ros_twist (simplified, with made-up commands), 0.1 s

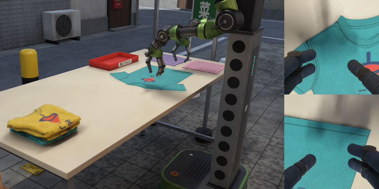R 307 -179 92, 0 5 -100, -97 -25 -1, 45, tips 0 -31 146, 12 31 147, -12 31 146. L 304 178 93, 0 -5 -100, 97 -26 1, 45, tips 0 32 146, 12 -30 147, -12 -30 147. Base. Camera -496 1719 603, 46 -81 -35, -86 -51 4

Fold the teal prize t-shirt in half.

right_twist: {linear: {x: 0.002, y: -0.006, z: -0.108}, angular: {x: 0.00, y: 0.00, z: 0.00}}
right_gripper: {position: 0.045}
right_thumb: {thumb_x: 0.000, thumb_y: 0.000, thumb_z: 0.000}
right_index: {index_x: 0.000, index_y: 0.000, index_z: 0.000}
right_middle: {middle_x: 0.000, middle_y: 0.000, middle_z: 0.000}
left_twist: {linear: {x: -0.003, y: 0.009, z: -0.106}, angular: {x: 0.00, y: 0.00, z: 0.00}}
left_gripper: {position: 0.045}
left_thumb: {thumb_x: 0.000, thumb_y: 0.000, thumb_z: 0.000}
left_index: {index_x: 0.000, index_y: 0.000, index_z: 0.000}
left_middle: {middle_x: 0.000, middle_y: 0.000, middle_z: 0.000}
cmd_vel: {linear: {x: 0.000, y: 0.000}, angular: {z: 0.00}}
